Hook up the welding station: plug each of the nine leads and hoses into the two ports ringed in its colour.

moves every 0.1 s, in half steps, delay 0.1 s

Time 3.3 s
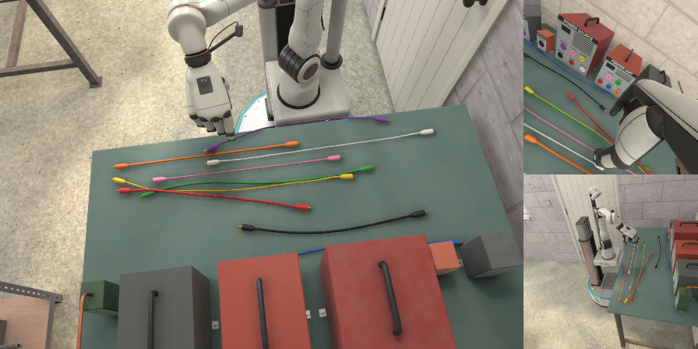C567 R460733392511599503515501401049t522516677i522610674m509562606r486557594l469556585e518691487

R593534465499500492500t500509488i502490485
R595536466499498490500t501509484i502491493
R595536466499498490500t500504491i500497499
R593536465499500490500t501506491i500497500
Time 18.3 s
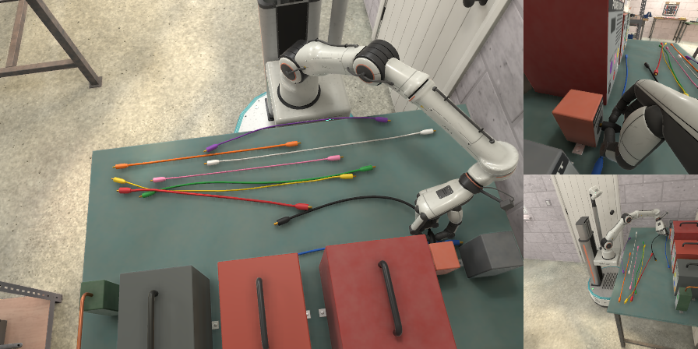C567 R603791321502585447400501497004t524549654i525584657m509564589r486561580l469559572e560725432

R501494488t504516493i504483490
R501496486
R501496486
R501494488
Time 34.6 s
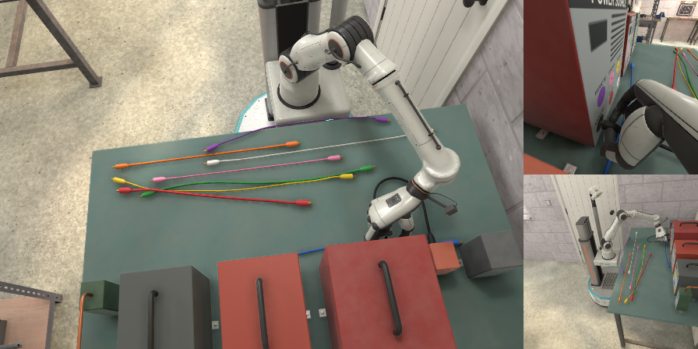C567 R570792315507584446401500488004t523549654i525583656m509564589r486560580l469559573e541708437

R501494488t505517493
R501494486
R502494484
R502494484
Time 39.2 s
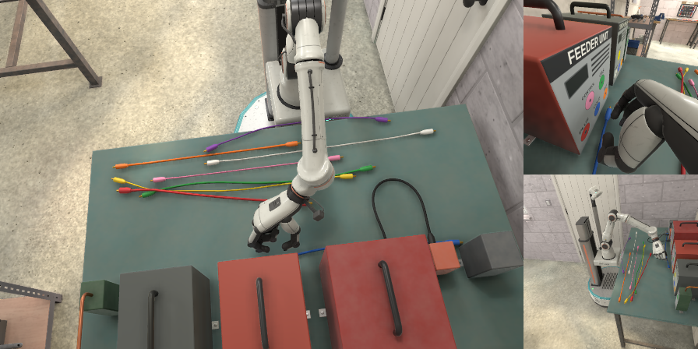C567 R488788314506586449401500488018t524539654i524595656m509562605r486557594l470556585e511696450

R500502502500500500500
hold
hold
R502510484
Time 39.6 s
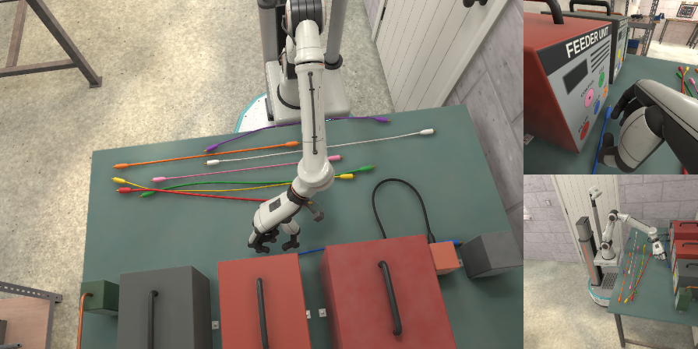C567 R488789314506586449401500489018t524539654i524595656m509562605r486557594l470556585e511696449

R505522465
R504538455500500502500
R504544457
R503544474
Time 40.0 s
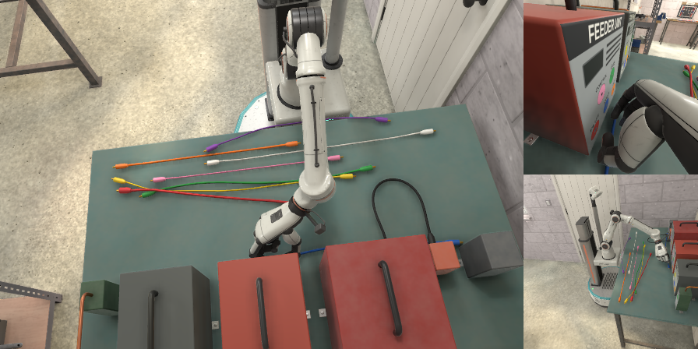C567 R488795306505586450401499489018t524539654i524595656m509562605r486557594l470556584e512699442

R501534494
R498516518
R496502537
R493498547
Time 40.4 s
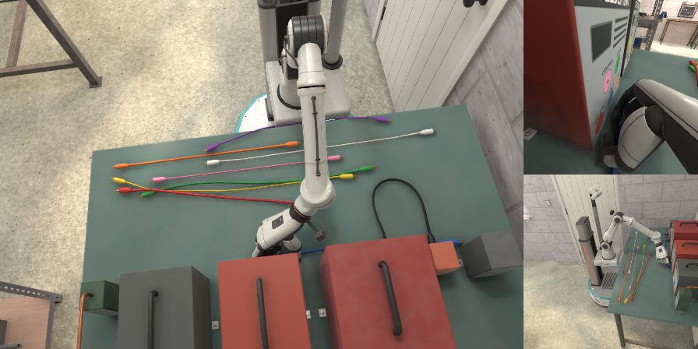C567 R489802306505586449401499488018t524539654i524594656m509562605r486557594l470556584e512702437

R493498551
R493500551
R493498549
R493498549
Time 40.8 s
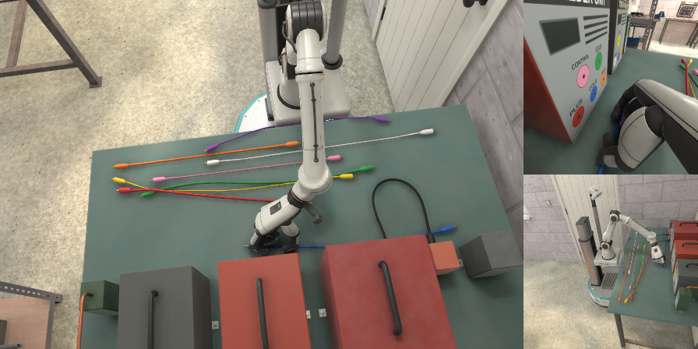C567 R487802316505586449401499488018t524539654i524595656m509562605r486557594l470556585e512698445

R493498551
R493498551
R495498549
R495500551
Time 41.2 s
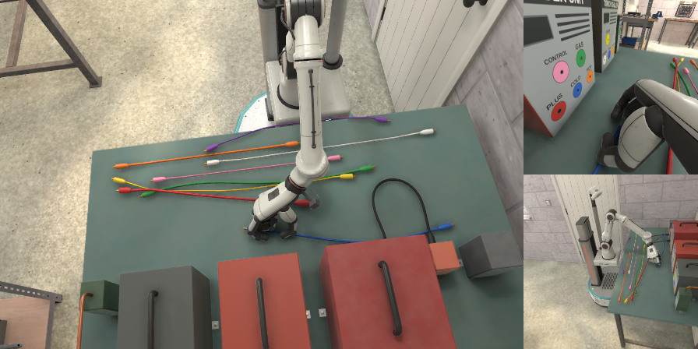C567 R486801327505586449401499489018t524539654i524595656m509562605r486557594l470556585e511694454

R495500551
R493500549
R493500549
R494500545
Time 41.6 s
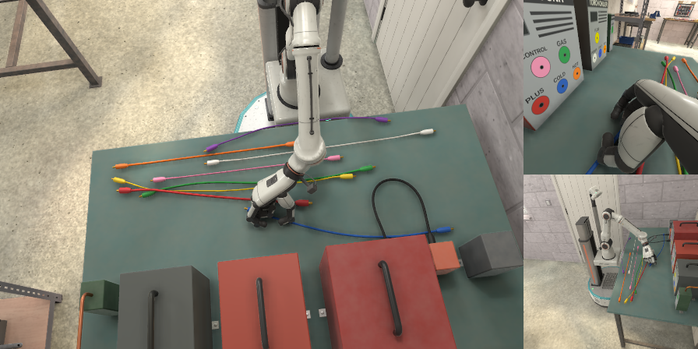C567 R485802338505586449401499488018t524539654i524595656m509562605r486557594l470556584e510692463

R496498537
R498500520
R499500506
hold
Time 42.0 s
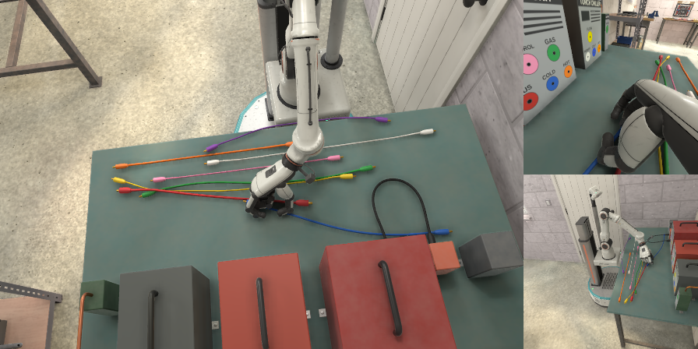C567 R484802344505586449401499488018t525539654i524595656m509562605r486557594l470556585e510691470

hold
R500486500500508500500
R500470500500514500500
R500456500502520502500
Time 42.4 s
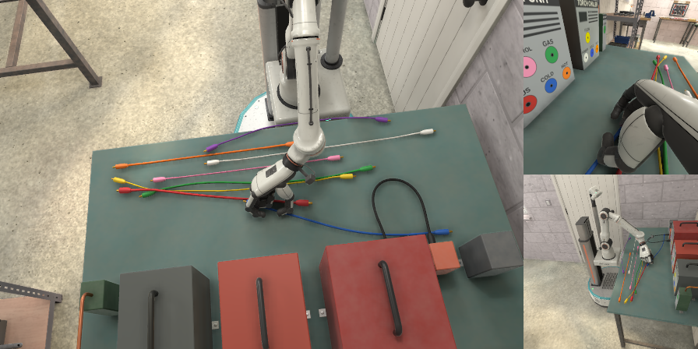C567 R484799344503586449400500494018t524539654i524595656m509562605r486557594l470556584e510691470

R498452500502528500500
R498464500502532500500
R496482502502534500500
R496494502504534500500
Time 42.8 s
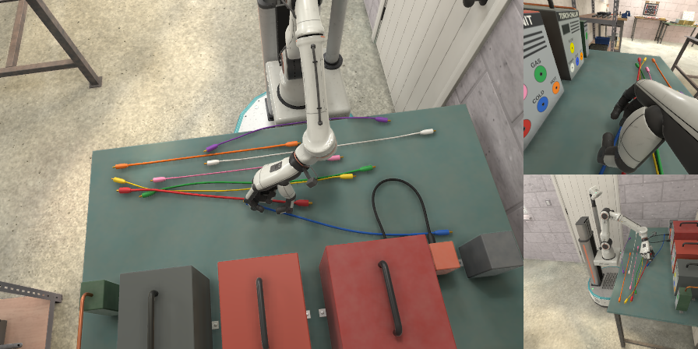C567 R483791345491587451401500517018t524539654i524595656m509562605r486557594l470556584e511692466

R496496502504536500500
R496498500502536500500
R496498500502534500500
R496496500502534500500
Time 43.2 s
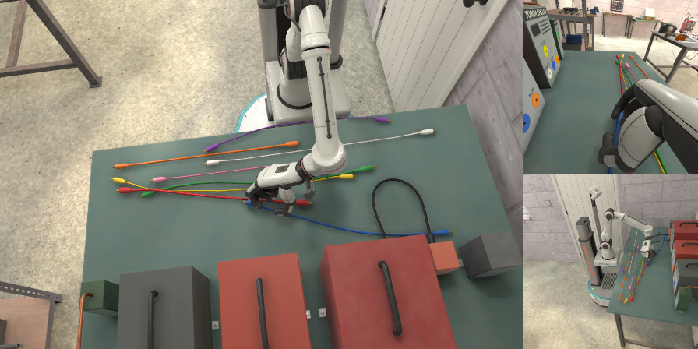C567 R482791345481588456408500540018t524539654i524595656m509562605r486557594l470556584e513693459

R496496502502534500500
R496498500502534498500
R496498500502534498500
R496498500502536500500
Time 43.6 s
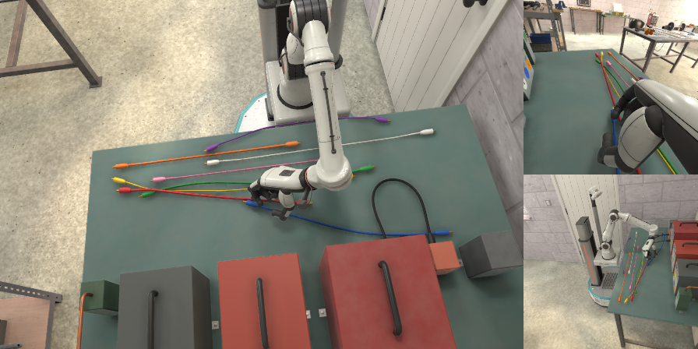C567 R480790346471588463422500562018t524539654i524595656m509562605r486557594l470556584e514696448

R496496500502534500500
R496496500500534498500
R494496503500534498500
R494498503502534498500
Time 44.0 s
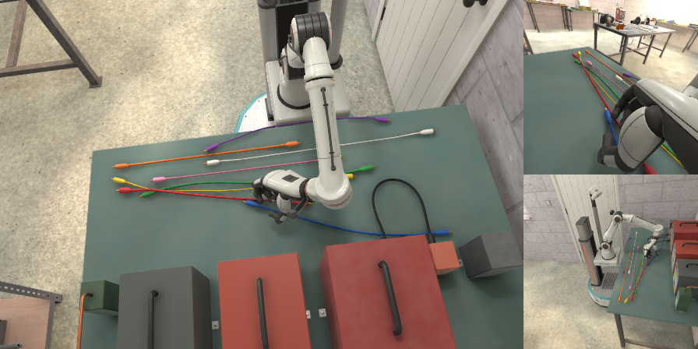C567 R479789346464589473441501581018t524539654i524595656m509562605r486557594l470556584e515701438

R496498500502534498500
R496498500500534498500
R494496503500532498500
R492496503500526498500
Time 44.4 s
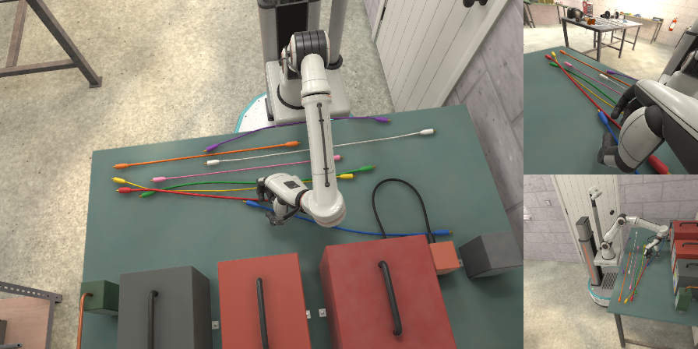C567 R478789347460590483464501593018t524539654i524595656m509562605r486557594l470556584e514707429

R494496503500520500500
R494500503500516500500
R494502503500512500500
R496502502
